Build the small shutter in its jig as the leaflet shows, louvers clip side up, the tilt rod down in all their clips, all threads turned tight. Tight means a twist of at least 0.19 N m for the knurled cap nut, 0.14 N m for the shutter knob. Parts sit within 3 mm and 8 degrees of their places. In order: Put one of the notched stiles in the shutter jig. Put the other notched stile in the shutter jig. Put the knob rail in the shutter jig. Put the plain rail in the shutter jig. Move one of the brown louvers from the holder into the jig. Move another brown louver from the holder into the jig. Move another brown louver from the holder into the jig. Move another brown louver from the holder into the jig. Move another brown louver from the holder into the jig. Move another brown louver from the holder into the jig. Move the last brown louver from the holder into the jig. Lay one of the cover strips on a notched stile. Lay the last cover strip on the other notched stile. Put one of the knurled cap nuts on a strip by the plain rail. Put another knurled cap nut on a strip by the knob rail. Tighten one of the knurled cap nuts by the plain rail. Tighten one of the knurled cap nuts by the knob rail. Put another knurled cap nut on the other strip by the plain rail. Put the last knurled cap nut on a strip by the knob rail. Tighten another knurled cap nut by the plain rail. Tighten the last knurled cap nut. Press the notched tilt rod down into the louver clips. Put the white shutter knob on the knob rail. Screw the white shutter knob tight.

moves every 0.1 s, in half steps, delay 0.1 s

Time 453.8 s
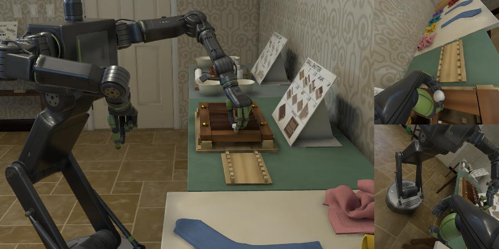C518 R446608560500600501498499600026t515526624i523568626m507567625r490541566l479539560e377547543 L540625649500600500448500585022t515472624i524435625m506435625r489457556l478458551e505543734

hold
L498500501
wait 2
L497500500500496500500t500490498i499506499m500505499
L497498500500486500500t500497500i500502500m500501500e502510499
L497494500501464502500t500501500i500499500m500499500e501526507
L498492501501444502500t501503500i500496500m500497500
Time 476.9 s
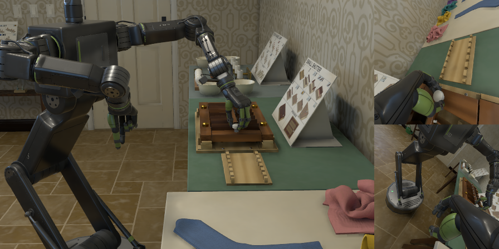C518 R446608560500600501498499600026t515526624i523568626m507567625r490541566l479539560e378546543 L540625649500600501438499578022t516472624i524435626m506435625r490458556l478458551e505546735

L500498503497528500500
Le500494497
Re504508499
hold
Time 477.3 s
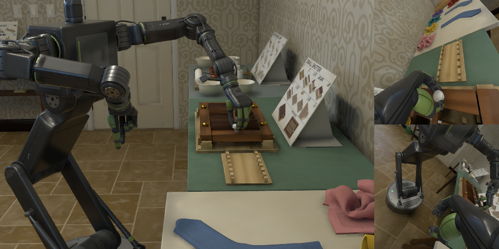C518 R446608560500600501498499600026t515526624i523568626m507567625r490541566l479539560e377547543 L540625650500600500448500586022t516472624i524435626m506434625r490457556l478458551e505545735

hold
hold
L500498503500494500500t500491498i499505499m500504499
L500496503500486500500t500498500i500501500m500501500
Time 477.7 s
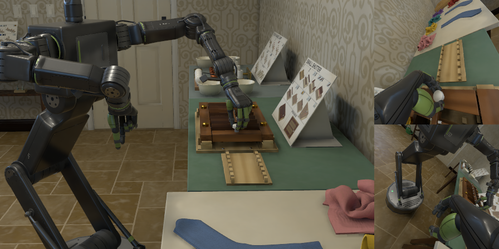C518 R446608560500600501498499600026t515526624i523568626m507567625r490541566l479539560e377547543 L540625650500600500447500585023t516472624i524435626m506434625r490457556l478458551e505545735

L498494501501466502500t500502500i500499500m500499500e501518502
L498490501501444502500t500503500i500497500m500497500e503538500
L500488503499428498500t500504500i500496500m500496500
L500488503500416497500t500503500
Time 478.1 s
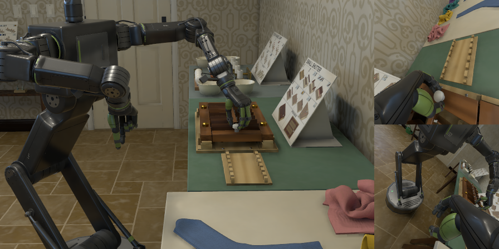C518 R446608560500600500498500600026t515526624i523568626m507567625r490541566l479539560e377547543 L540624650499600500419499558029t515475625i524432626m506431626r490457556l478458551e505550735

L499492498500410500500m500499500
L497496497500408500500i500499500r500502504l501502502e512508429
L499498498502410499500l501503503
L498502501503408500500r500502507l500502505e506508415
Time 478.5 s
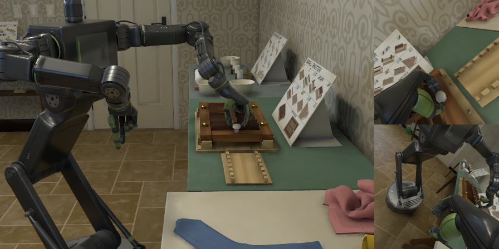C518 R446608559500600501498499600026t515526624i523568626m507567625r490541566l479539560e377547543 L541623650500600499400500494032t515477625i524430626m506430626r490459559l479460553e508552722

L498506501501408502500t500499500r500500504
L498510501500408500500r500500502l500500503e497510413
L496512501500424500500r500500502
L496504501501462502500r500500502l501500502
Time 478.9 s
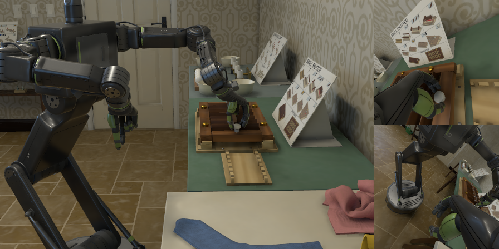C518 R446609559500600501498499600026t515526624i523568626m507567625r490541566l479539560e377548543 L541625650500600499421499439032t515476625i524430626m506430626r490459563l478461557e508554709

Lr500500502
L498498504500500500500r500500502l500500502
L500498503l500500501
Lt500495500i500507500m500506500
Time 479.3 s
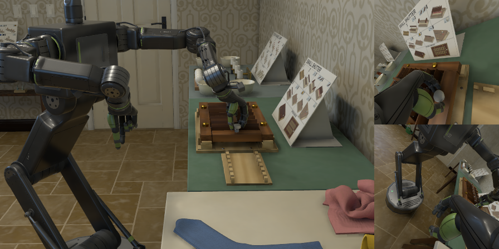C518 R446608560500600501498499600026t515526624i523568626m507567625r490541566l479539560e377548543 L540626650500600499427499431032t515476625i524430626m506430626r490459565l479461559e507555704

hold
Lt500495500i500508500m500506500
Lt500497499i499504499m500502499
Lt501492498i499506498m500504498r500500499l500500499
Lt501486496i498507497m500506497r500500497l501500497
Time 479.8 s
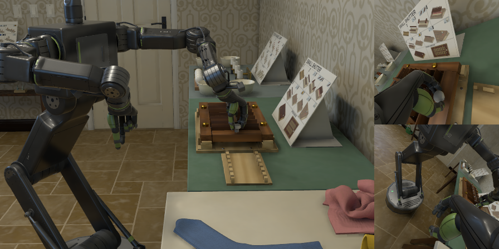C518 R446608559500600501498499600026t515526624i523568626m507567625r490541566l479539560e377548543 L541626650500600499427499431024t515474625i524436626m506435626r490459566l478461559e507555704

L498498501500518500500t501483495i499508497m500506497
L498498501500556500500t501484496r500500497l501499497
L498496501500584500500r500500497l501499497
L498496504500592500500e502480573
